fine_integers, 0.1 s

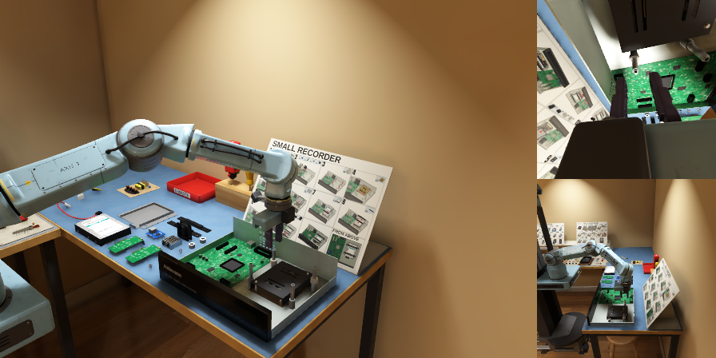R 670 -334 101, 0 0 -100, -100 1 0, 29. Base. Camera -118 -935 656, 72 58 -37, 63 -78 2
67004,-33375,10116,-22149,22277,-79,2874,0,0,0

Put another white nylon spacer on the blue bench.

67007,-33366,9568,-22155,22264,-111,2874,-4,0,0
